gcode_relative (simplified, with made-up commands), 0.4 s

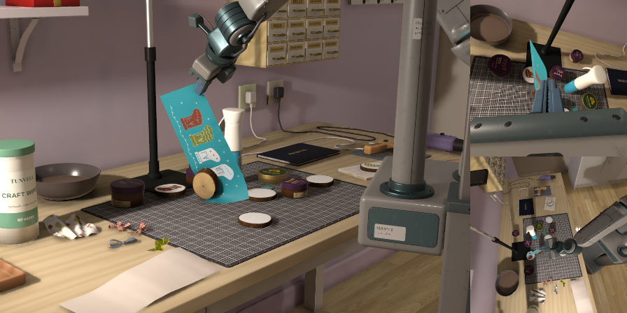R 216 645 285, 48 54 -69, 88 -31 37, 2. Camera -1199 56 516, 91 33 -25, 34 -94 1

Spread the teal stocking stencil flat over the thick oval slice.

G91 G1 X-44.5 Y-1.4 Z-12.4 A0.0 B0.0 C0.0 S4.2
